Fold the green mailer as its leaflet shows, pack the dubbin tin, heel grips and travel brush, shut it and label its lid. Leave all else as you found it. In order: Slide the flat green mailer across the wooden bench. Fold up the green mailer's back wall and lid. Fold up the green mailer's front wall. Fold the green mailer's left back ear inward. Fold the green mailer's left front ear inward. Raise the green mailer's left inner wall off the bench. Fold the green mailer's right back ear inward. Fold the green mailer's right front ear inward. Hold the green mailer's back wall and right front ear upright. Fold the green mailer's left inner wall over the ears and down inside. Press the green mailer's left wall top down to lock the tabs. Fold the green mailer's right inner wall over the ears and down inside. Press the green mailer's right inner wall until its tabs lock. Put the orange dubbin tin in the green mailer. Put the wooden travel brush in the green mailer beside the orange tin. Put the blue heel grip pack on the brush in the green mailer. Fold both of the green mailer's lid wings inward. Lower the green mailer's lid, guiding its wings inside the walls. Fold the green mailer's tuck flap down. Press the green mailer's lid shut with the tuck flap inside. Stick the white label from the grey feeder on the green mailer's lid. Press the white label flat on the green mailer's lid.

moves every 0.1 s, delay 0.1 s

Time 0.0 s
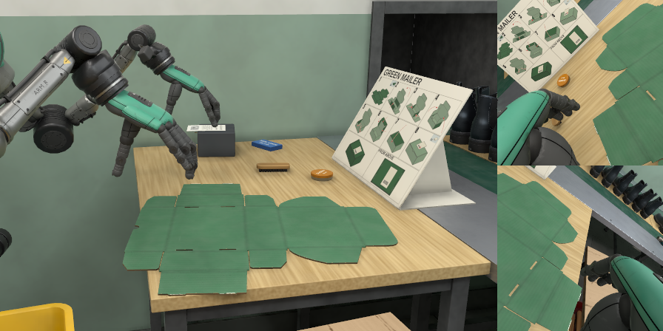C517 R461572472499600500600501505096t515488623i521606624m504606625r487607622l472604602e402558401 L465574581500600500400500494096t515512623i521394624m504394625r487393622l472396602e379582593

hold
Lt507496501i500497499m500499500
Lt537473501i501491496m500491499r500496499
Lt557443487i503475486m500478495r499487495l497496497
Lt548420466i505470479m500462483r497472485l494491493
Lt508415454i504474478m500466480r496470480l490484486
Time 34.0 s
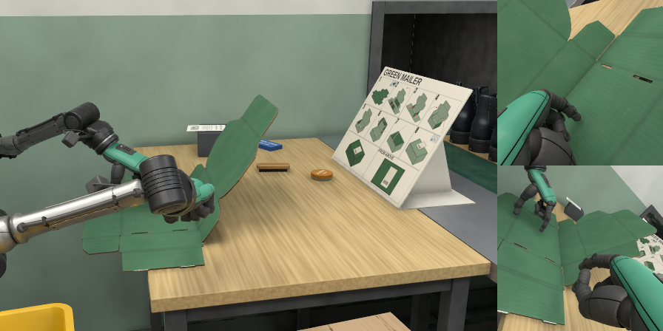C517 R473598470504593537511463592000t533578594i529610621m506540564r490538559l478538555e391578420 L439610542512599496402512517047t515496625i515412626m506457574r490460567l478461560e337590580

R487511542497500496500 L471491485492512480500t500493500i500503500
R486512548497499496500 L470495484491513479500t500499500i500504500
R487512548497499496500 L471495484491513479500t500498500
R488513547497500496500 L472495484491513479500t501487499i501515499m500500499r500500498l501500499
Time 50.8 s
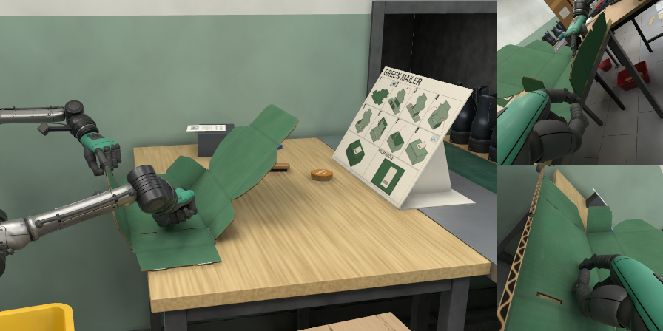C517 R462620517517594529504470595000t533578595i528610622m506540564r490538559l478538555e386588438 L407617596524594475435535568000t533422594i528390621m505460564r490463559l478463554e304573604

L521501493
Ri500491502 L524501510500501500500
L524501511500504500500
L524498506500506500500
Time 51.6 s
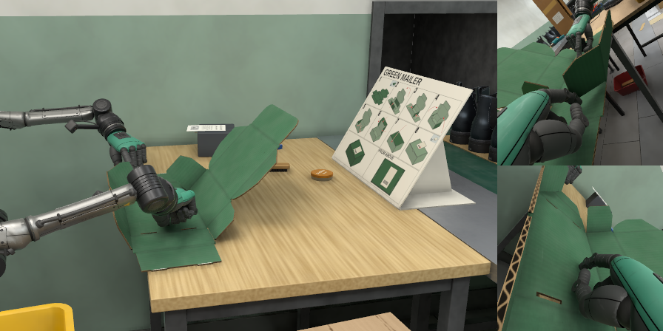C517 R462620517517594529504470595000t533578595i529610621m506540564r490538559l478538555e386588438 L425615594521594473442534574000t533422594i529391622m505460564r490463559l478463554e322577607

L520491481500507500500
L516492477500508500500i500498499
Ri499491503 L512494475500510499500
L509497475500512500500
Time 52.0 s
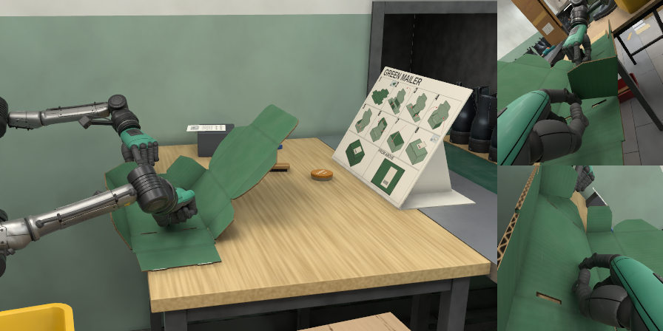C517 R462620517517594529504470595000t533578595i529610621m506540564r490538559l478538555e386588438 L433611585518594471451534580000t533422594i528391622m505460564r490463559l478463554e333577606

L506501476500513500500
Ri500492503 L504502482500510500500
L502501491
hold
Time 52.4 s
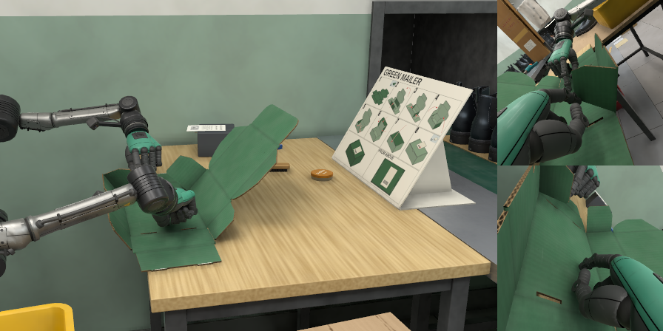C517 R462620517517594529504470595000t533578595i529610621m506540564r490538559l478538555e386588438 L435612576513594469464534587000t533422594i528390621m505460564r490463559l478463554e341578605

Li501498500
L500501500
hold
Li501498499
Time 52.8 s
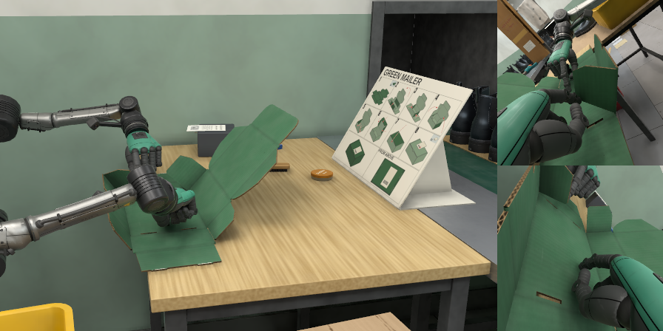C517 R462620517517594529504470595000t533578595i529610621m506540564r490538559l478538555e386588438 L435612576513594469464534587000t533422594i529389621m505460564r490463559l478463554e342578605

Li501498499
L501501500
hold
hold
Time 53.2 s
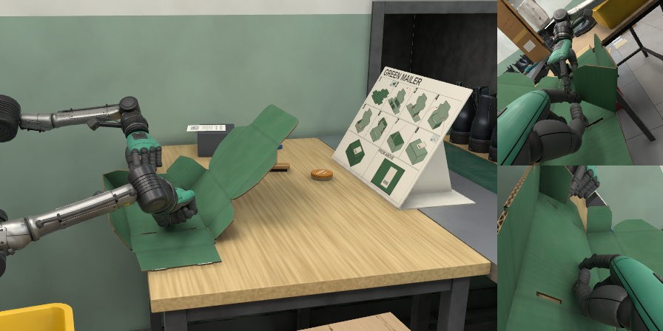C517 R462620517517594529504470595000t533578595i529610621m506540564r490538559l478538555e386588438 L435612576513594469464534587000t533422594i530388621m505460564r490463559l478463554e342578604

Li500500499
L500500499500501500500
L499502493500505500500i499502500
L497505486500508500500
L496506486500508500500i500502501
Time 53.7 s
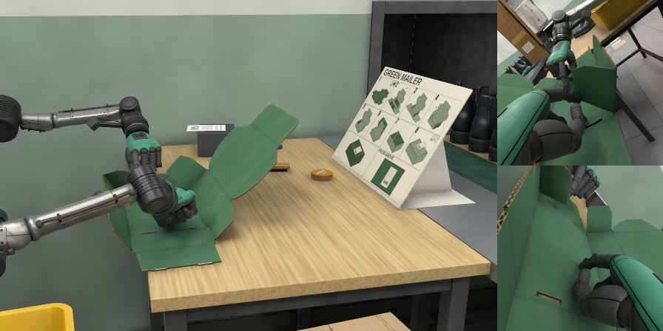C517 R462620517517594529504470595000t533578595i529610621m506540564r490538559l478538555e386588438 L435612575512594468467534588000t533422594i529389620m505460564r490463559l478463554e343578604

Ri499491503 L495505489500505500500i500502501
L496503494i501503501
L499501500i501502501
L504496510500496500500
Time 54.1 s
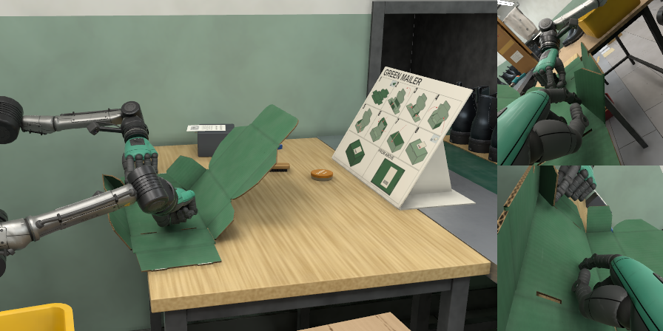C517 R462620517517594529504470595000t533578595i529610621m506540564r490538559l478538555e386588438 L433614570510594467473534590000t533422594i528391621m505460564r490463559l478463554e343579603

L507493519500491500500
L504493525500487500500i500499500
L499495528500485500500
Ri500491503 L494499529500485500500
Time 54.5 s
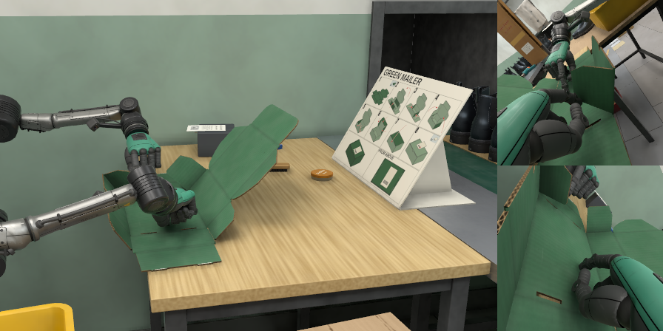C517 R462620517517594529504470595000t533578595i529610621m506540564r490538559l478538555e386588438 L435612577514594469463534586000t533422594i529392622m505460564r490463559l478463554e341578605

L491502529500486500500i500499500
L493500531499487499500
L495494533498486499500
L491486527498483499500
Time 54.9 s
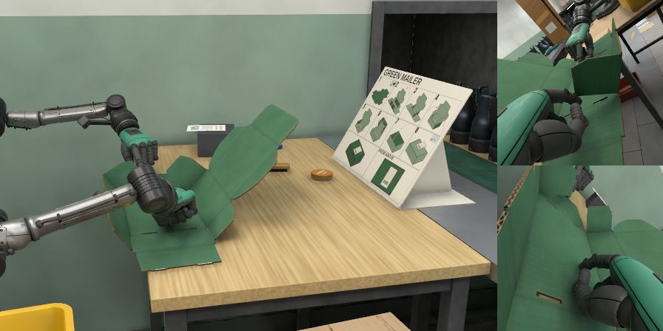C517 R462620517517594529504470595000t533578595i529610621m506540564r490538559l478538555e386588438 L432611590521594472446535577000t533422594i529390622m505460564r490463559l478463554e331577607

L485480519499479499500
L480476512499476500500
L480475509500477500500
Ri500492502 L488484504500486500500
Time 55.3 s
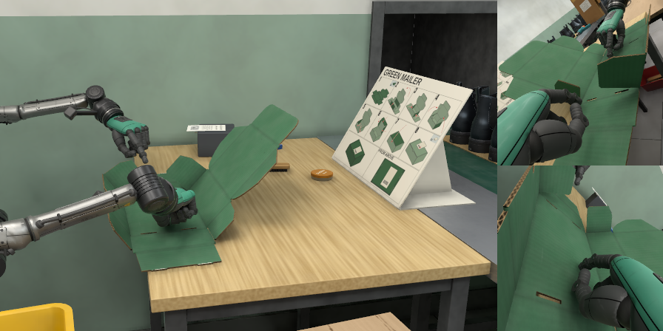C517 R462620517517594529504470595000t533578595i529610622m506540564r490538559l478538555e386588438 L425602600530593478424537554000t533422594i529390622m505460564r490463559l478463554e312574606

L497494501500495500500
hold
hold
L500501500
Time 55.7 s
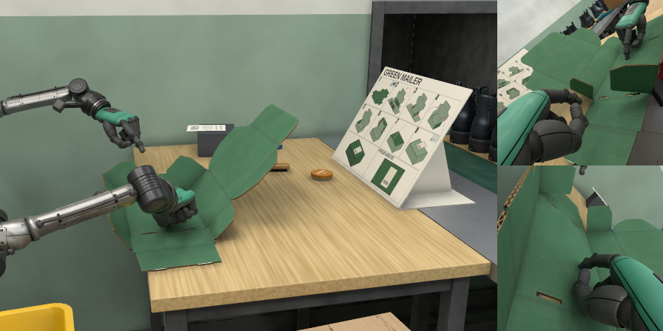C517 R462620517517594529504470595000t533578595i529610621m506540564r490538559l478538555e386588438 L423599600532593481420537547000t533422594i529390622m505460564r490463559l478463554e309573606

Lt499506508i499500500m500501504r500500501
Ri499491503 Lt497527523i496502501m500500523r500504511l501502504
Lt490564531i494503502m499474552r499490546l501502527
Lt487574520i494504502m499441553r497453561l498479550
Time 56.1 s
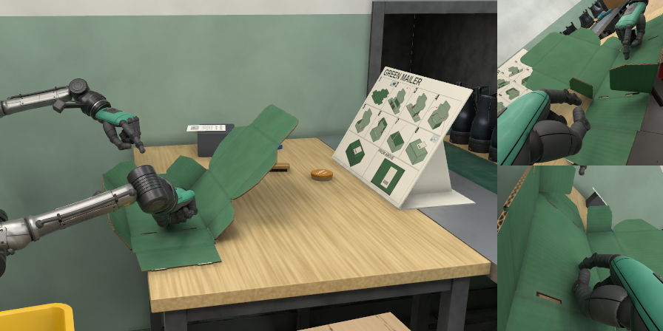C517 R462620517517594529504470595000t533578595i529610621m506540564r490538559l478538555e386588438 L423599600532593481420537547000t532431605i527391622m505462572r490465562l478464555e309573606

Lt486559505m499444533r498435546l493439543
Ri500492503 Lt491532496m500465507r499443514l493438519
Lm500483500l497457496
Lr500488498l500485495
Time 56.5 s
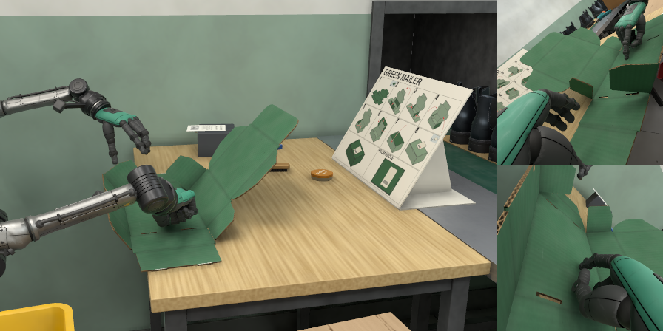C517 R462620517517594529504470595000t533578595i529610621m506540564r490538559l478538555e386588438 L423599600532593481420537548093t517507625i521394624m504403626r488405624l473413609e309573606

Ll501494497
Lm500498500l500497498
hold
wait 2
L498504494498492493500t500494501i500504501m500502499r500502500l500503501
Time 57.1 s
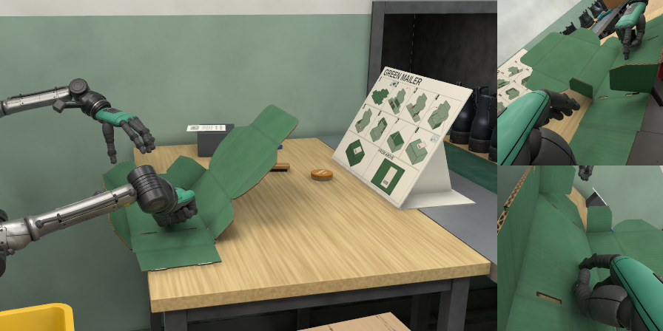C517 R462620517517594529504470595000t533578595i529610621m506540564r490538559l478538555e386588438 L423599600532593481420537548096t515512623i521394624m504394626r488393622l473398604e309573606

L496508489495483486500t500488501i500512501m500507499r500507500l500507503
Ri499491503 L494511487494479484500t499484501i500516501m500512500r500512500l500506503
L494510487495480484500t499494500m500513500r500511500l499505502
L495512487496481484500t500495500m500506500r500511500
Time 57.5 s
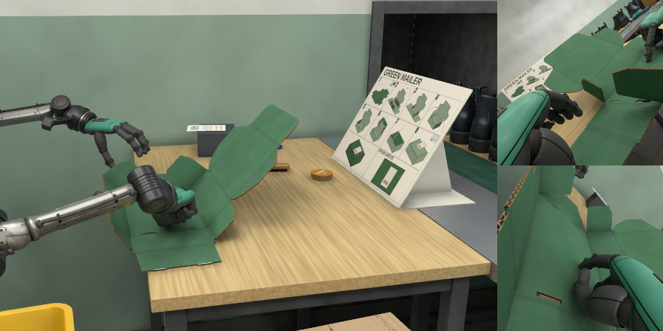C517 R462620517517594529504470595000t533578595i528610621m506540564r490538559l478538555e386588438 L422602596553584485421555526076t515498624i521409625m504404625r488403622l473407608e300578592

L496516488496482485500m500505500r500504500
L498527492497487490500t500495500i500502500m500501500r500503500
L501535496498494496500t500490500i500505500m500502500e506507473
Ri500491503 L510525501499498499500t499500500i499500500m500502500e513507495
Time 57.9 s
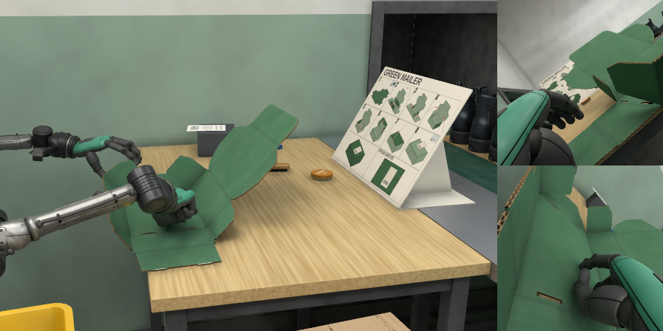C517 R462620517517594529504470595000t533578595i528610621m506540564r490538559l478538555e386588438 L421613592569572495428569506065t515492624i521414625m504410625r488410622l472409609e295583567

L519510505t500503500i500498500e516507510
L524501507
L523498506501501500500
L513486505501503499500
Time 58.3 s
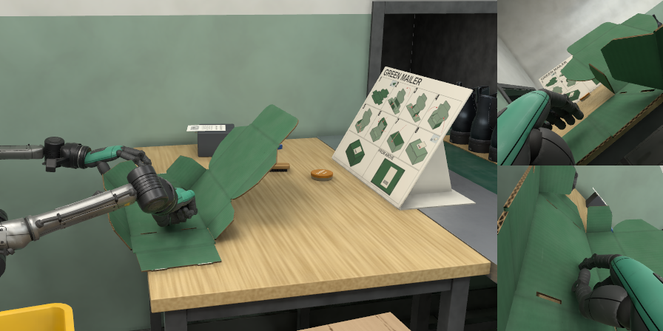C517 R462620517517594529504470595000t533578595i529610621m506540564r490538559l478538555e386587438 L429615595570572495428570505067t515494624i521412625m504411625r488411622l472409609e301585570

L503473504500507498500
L500466501499513498500
L502465496499519498500
L505463490500524499500
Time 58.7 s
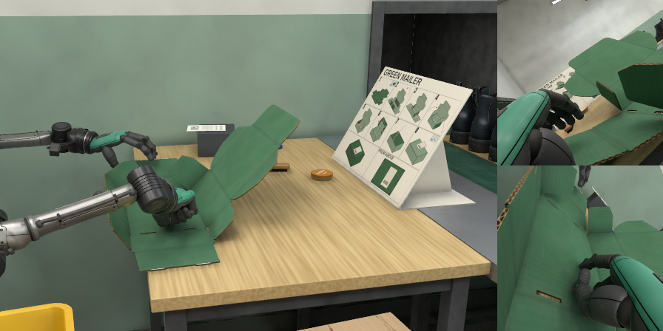C517 R462620517517594529504470595000t533578595i528610621m506540564r490538559l478538555e386587438 L431602594570570482433572517069t515495624i521412625m504411625r488411622l472409609e304584582

Ri501491503 L508462484500527500500
L511463476500530500500
L514465470500532500500t499498500
L516471465500532501500
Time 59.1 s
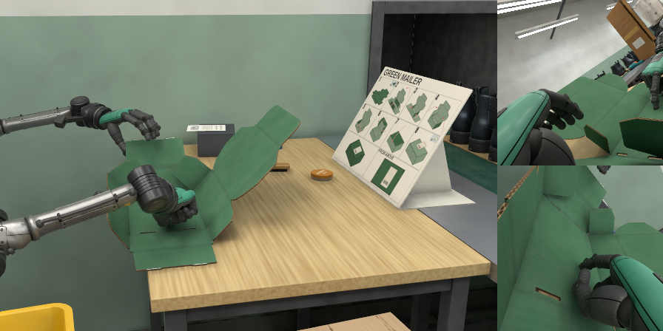C517 R463620517517594529505470595000t533578595i528611621m506540564r490538559l478538555e386587438 L434589586559569459444572541070t515496624i521412625m504411625r488411622l472409609e312582594

Ri502490503 L517479463501530502500
L519487461502527501500
L519490463502523501500t500497500
L510480475501512502500
